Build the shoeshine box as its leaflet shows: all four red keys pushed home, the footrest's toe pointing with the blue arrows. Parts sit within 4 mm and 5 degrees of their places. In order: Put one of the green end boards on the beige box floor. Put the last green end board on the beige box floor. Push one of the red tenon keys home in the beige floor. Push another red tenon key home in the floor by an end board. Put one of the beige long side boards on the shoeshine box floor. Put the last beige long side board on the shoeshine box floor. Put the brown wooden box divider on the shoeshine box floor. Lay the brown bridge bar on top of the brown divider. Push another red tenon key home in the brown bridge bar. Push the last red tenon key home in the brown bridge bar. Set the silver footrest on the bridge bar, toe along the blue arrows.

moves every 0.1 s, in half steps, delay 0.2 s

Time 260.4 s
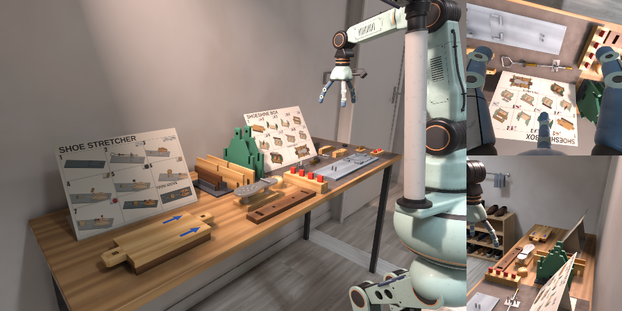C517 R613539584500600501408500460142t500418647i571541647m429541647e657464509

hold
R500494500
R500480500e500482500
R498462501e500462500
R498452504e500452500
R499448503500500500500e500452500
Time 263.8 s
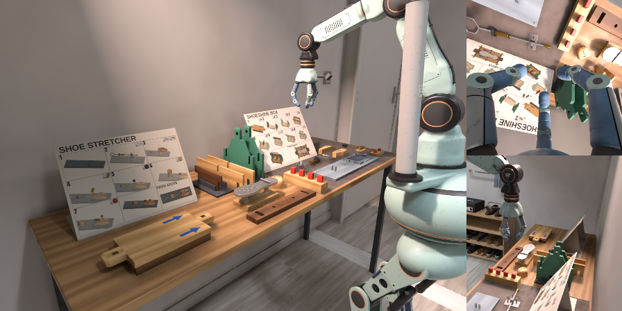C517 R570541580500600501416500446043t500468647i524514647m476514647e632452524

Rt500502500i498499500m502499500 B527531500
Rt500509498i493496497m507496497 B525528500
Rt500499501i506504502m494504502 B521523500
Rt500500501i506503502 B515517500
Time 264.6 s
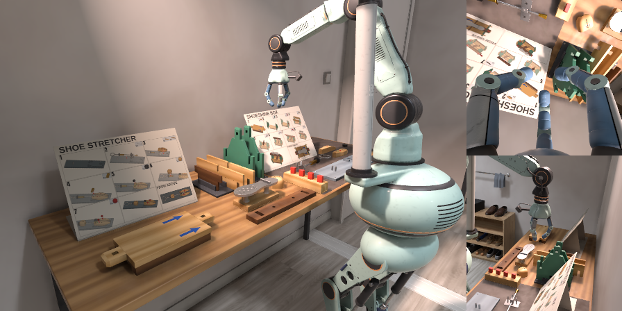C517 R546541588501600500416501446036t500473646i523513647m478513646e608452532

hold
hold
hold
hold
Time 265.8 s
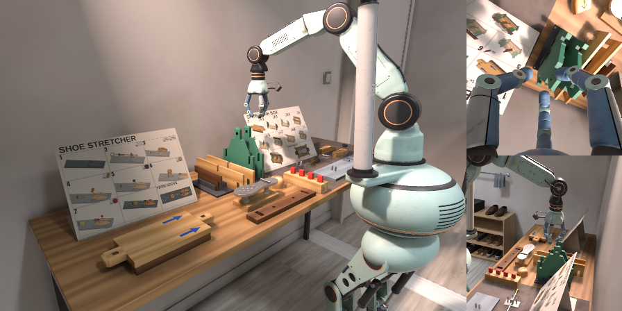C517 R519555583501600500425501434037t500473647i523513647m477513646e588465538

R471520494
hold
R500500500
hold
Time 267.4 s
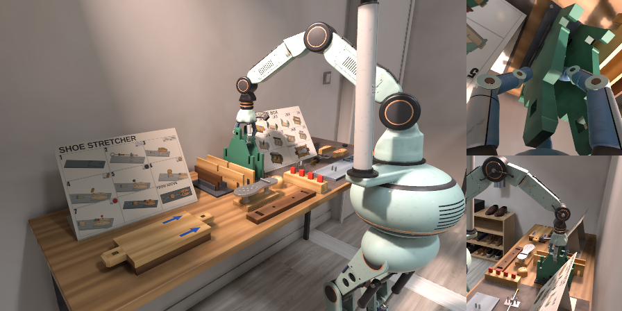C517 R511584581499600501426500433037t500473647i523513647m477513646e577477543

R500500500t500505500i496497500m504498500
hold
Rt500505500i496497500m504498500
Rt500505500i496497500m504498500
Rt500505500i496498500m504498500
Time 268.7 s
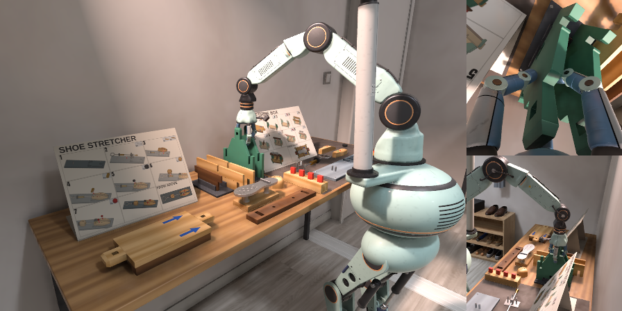C517 R511584581499600501426500433019t500480647i516509646m488508647e577477543

Rm505496500
Rm505496499
Rt500502499i499499500
Rt500512495i487493493m512491491
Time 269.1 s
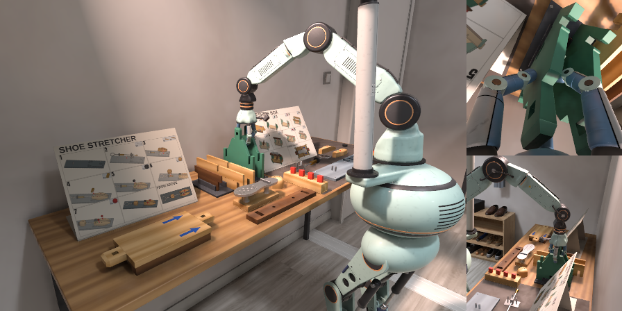C517 R511584581499600501426500433017t500479647i516509647m492507648e577477543

Rt500521490i476486485m522485482
R500498500t500527485i471483478m528481473
R500482500t500526485i477486482m524481477
R500466500t500526485i477486482m524481477
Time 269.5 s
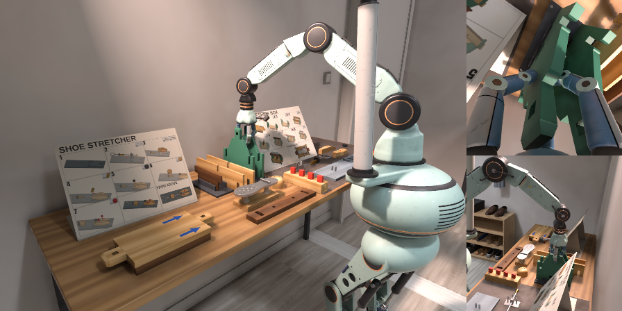C517 R511584581499600501426500433007t500481647i508506643m497506645e577477543

R502462499
R502466499
R500478500
Rm525481476
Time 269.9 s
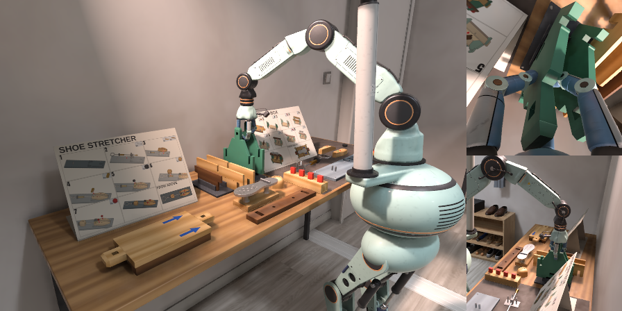C517 R511577581499600501426500433007t500482646i508506643m498506645e579474541

hold
hold
R521478492
R545454482
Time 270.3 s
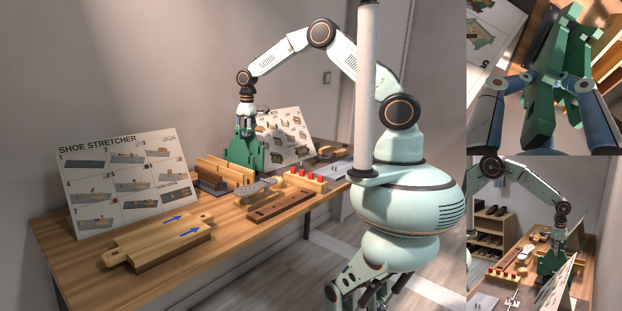C517 R511576581499600501426500433007t500482646i508506643m498506645e579473541

R562436463
R567430444
R561432424
R552440411
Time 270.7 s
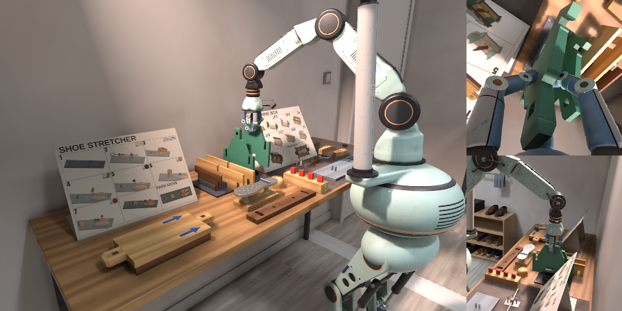C517 R521566576498600501426499433007t500482646i508506643m498506645e591461534

R541446401498500497500
R532452397500502496500
R509466402
R484482407
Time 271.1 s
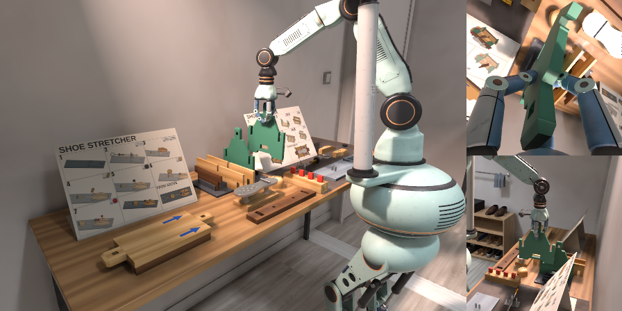C517 R531553556499600501425500433007t500482646i508506643m498506645e605450522

R450504413
R429520424
R432524441
R450520460
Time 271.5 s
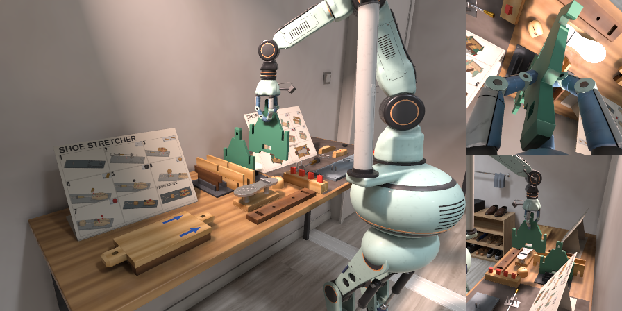C517 R525551536500600502425501434007t500482646i508506643m498506645e600451517

R476510479
hold
hold
hold
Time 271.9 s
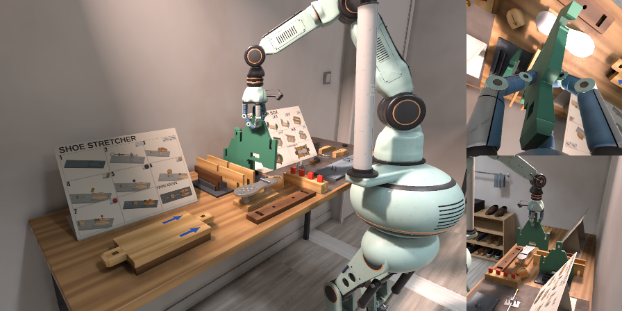C517 R516554529500600502425501434007t500482646i508506643m498506645e594454516

hold
B499501500
B498504500
B497507500
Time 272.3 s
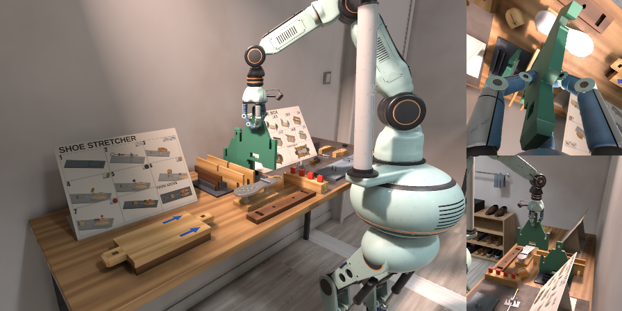C517 R516554529500600501425501434007t500482646i508506643m498506645e594454516

B497510500
R497500499 B496512500
B494515500
B493517500
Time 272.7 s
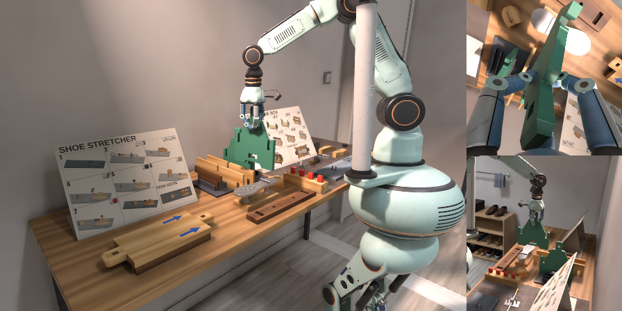C517 R513555526500600501425500434007t500482646i508506643m498506645e591454513

B492520500
B491522500
B491524500
B490527500
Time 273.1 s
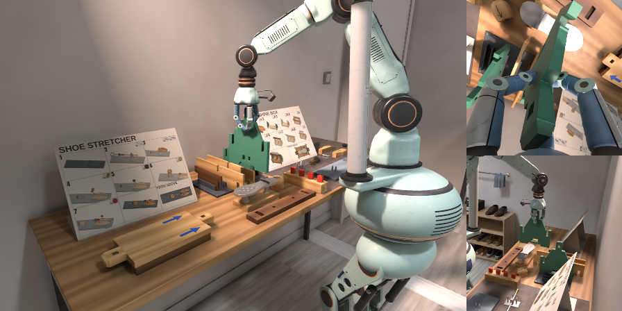C517 R506555519500600501425501434007t500482646i508506643m498506645e585454507

B489529500
B488531500
B487532500
B487533500
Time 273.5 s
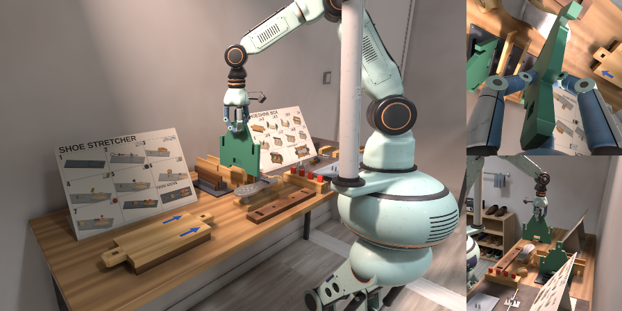C517 R496555510500600501425500434007t500482646i508506643m498506645e575454498

B487535499
B486536499
B486537500
B485538500
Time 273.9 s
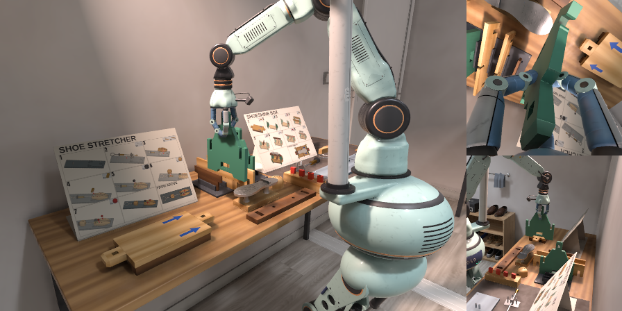C517 R485555499500600501425501434007t500482646i508506643m498506645e563454486

B485539500
B485539500
B485539500
B485539500
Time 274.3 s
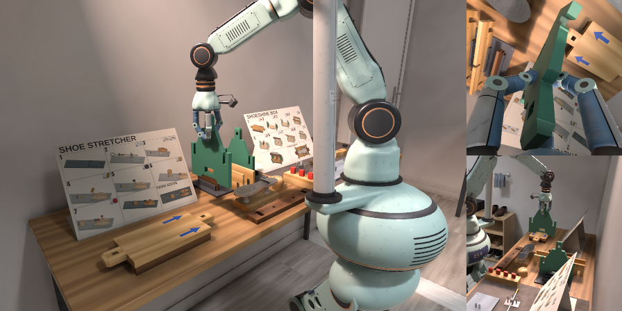C517 R471555486500600501425501434007t500482646i508506643m498506645e550454473

B485538500
B485538500
B485539500
B486538500
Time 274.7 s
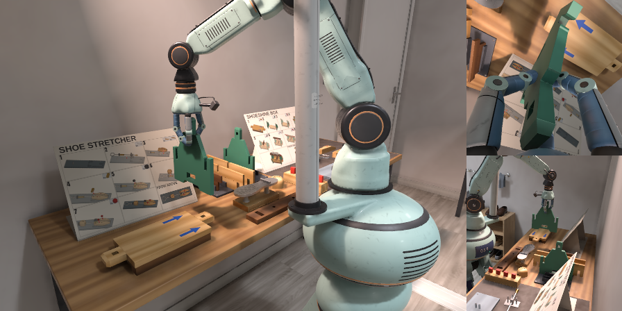C517 R459555473500600501425501434007t500482646i508506643m498506645e537454460

B486537500
B486535500
B487533500
B488532500
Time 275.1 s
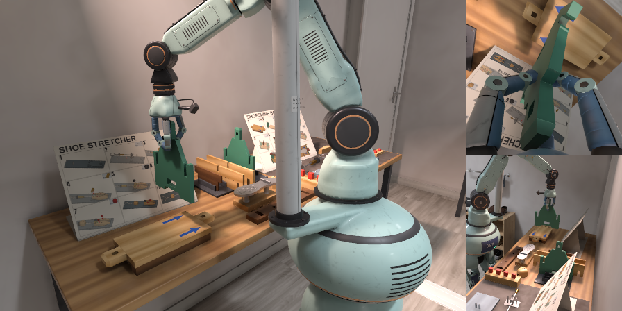C517 R446555461500600501425501434007t500482646i508506643m498506645e524454448

B488531499
B489529499
B490527500
B490525500
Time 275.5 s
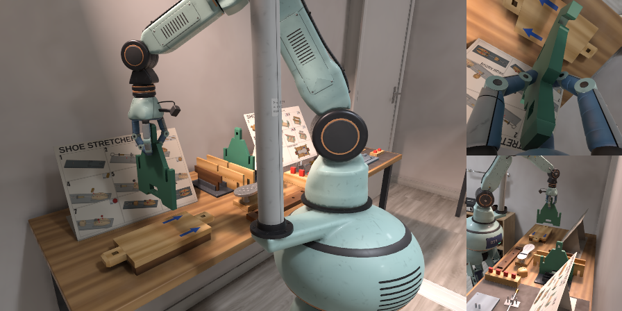C517 R435555451500600501425501434007t500482646i508506643m498506645e514454438

B491522500
B492520500
B493518500
B494515500
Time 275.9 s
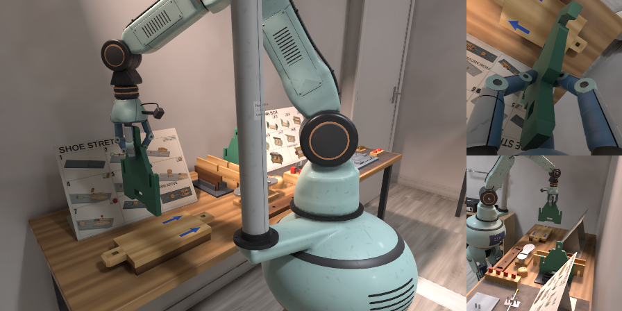C517 R428555443500600501425501434007t500482646i508506643m498506645e506454430

B495512500
B497510500
B498507500
B498505500
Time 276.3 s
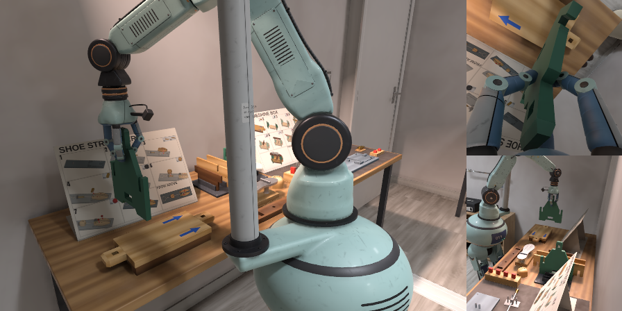C517 R423555439500600501425501434007t500482646i508506643m498506645e502454426

hold
hold
hold
hold
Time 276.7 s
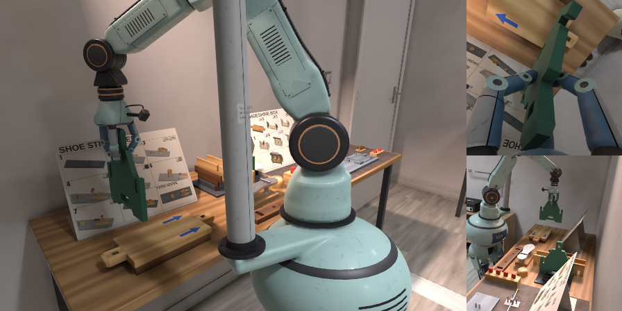C517 R422555438500600501425501434007t500482646i508506643m498506645e501454425

hold
hold
hold
hold
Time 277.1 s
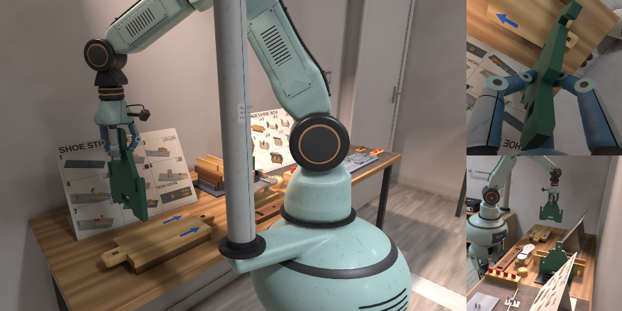C517 R422555438500600501425501434007t500482646i508506643m498506645e501454425

R485510479
R472518456
R476516463
hold
hold
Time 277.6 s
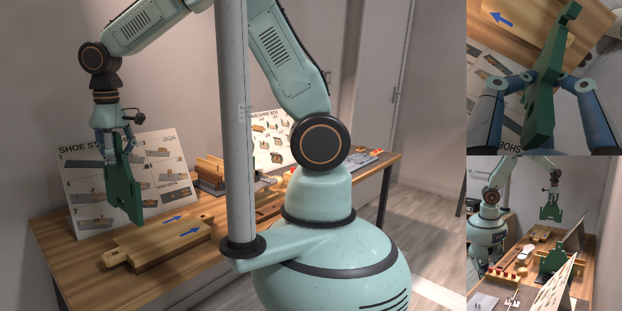C517 R418557432500600501425501434007t500482646i508506643m498506645e496456424

hold
hold
hold
R502504527
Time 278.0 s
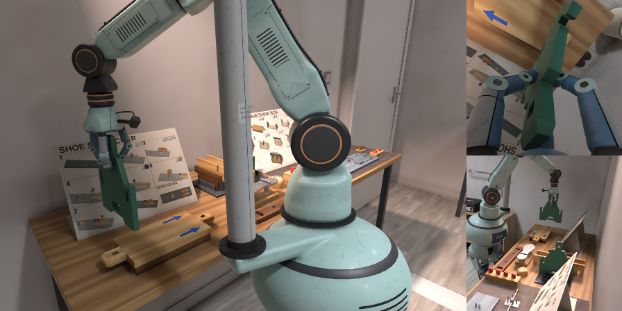C517 R418558432500600501425501434007t500482646i508506643m498506645e496456424

R505510555
R507514570
R505514567500502500500
R500512535502510499500
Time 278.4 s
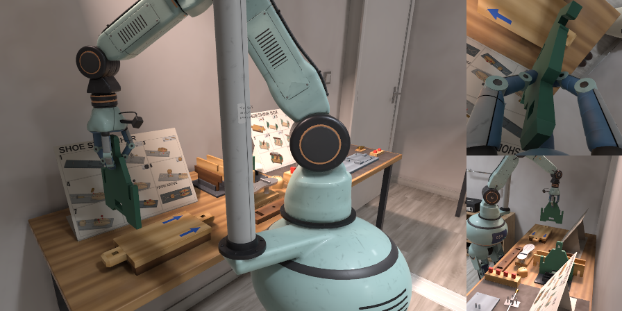C517 R419559439500600501425500434007t500482646i508506643m498506645e496457427

R493512500502518499500
R483518475502522499500
R476522468502522499500
R484516477500512500500
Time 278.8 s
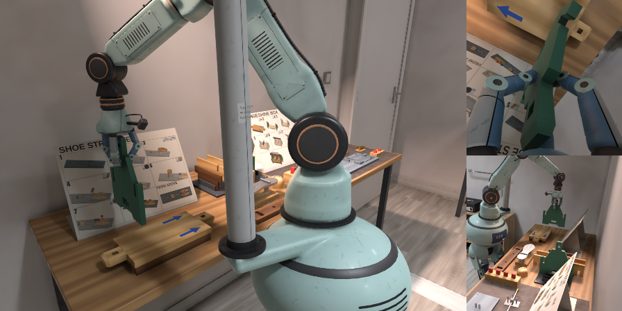C517 R418562445500600501419501441007t500482646i508506643m498506645e493459428

hold
hold
hold
B500500501
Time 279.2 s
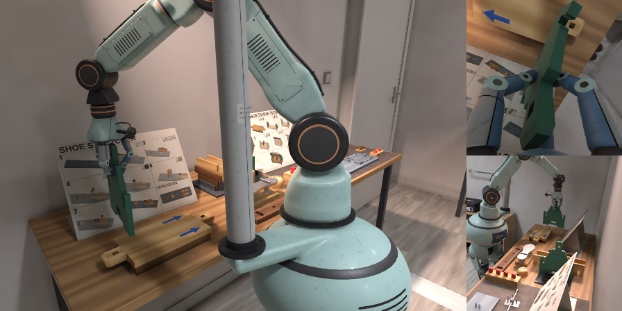C517 R415565441501600501415501448007t500482646i508506643m498506645e491460428

B500500510
B500501526
B500502543
B500503555
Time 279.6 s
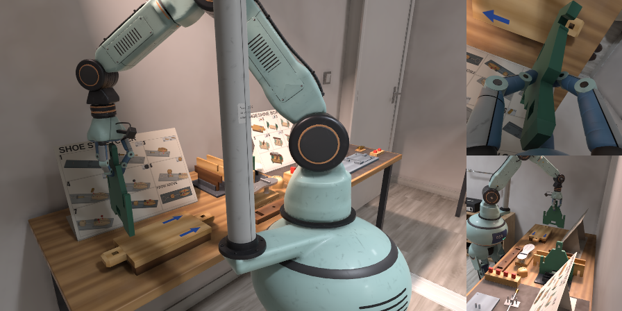C517 R415565438501600501416501446007t500482646i508506643m498506645e490460426

B500503562
B500502563
B500502560
B500502548
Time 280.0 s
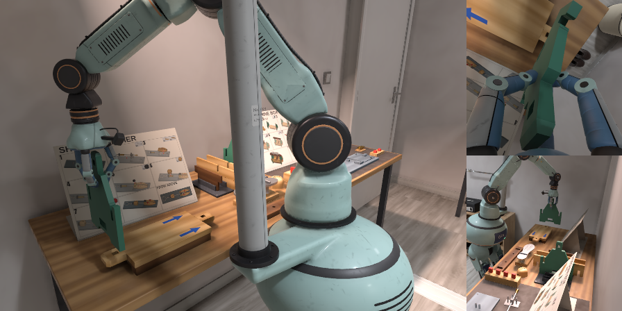C517 R411565416500600502426501432007t500482646i508506643m498506645e488460416

B500502533
B500501516
hold
hold
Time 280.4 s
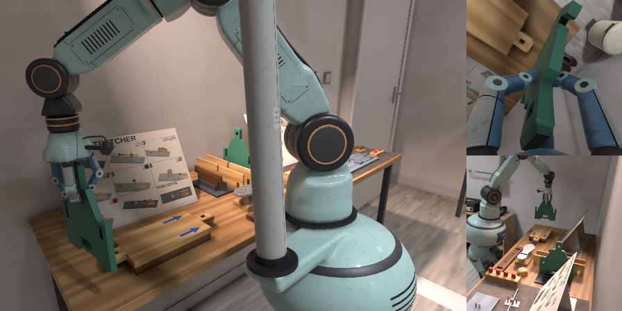C517 R411565398500600502436501423007t500482646i508506643m498506645e487460410

hold
hold
R488536514500510500500
R476572531502520499500
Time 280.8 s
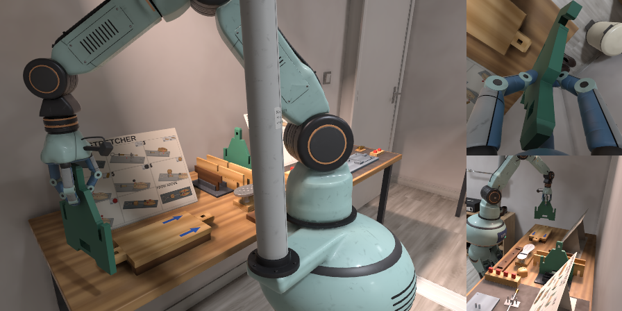C517 R411565399500600501436501423007t500482646i508506643m498506645e487460410

R472580535501522497500
R475570532500520500500
R488540519500514500500
hold
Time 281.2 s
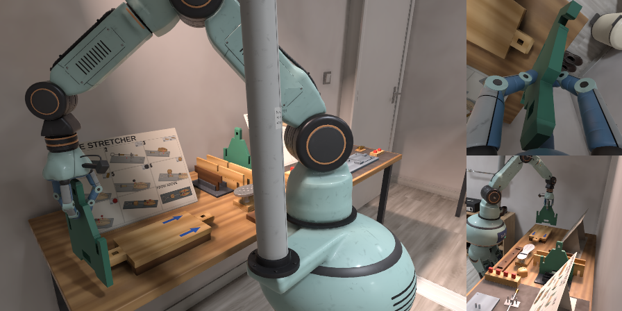C517 R407580405502600502426502433006t500482646i508506643m498506645e477468412

R500500500i479486483m522482478
hold
R499500503
R501492509500504500500
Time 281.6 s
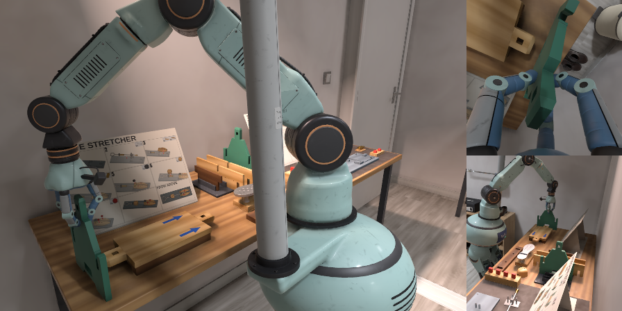C517 R406583406502600501423502436006t500482646i507505643m499506644e476469412

R503486517501508497500
R510496520501506497500
R516508519502504499500i478486482
R521508520
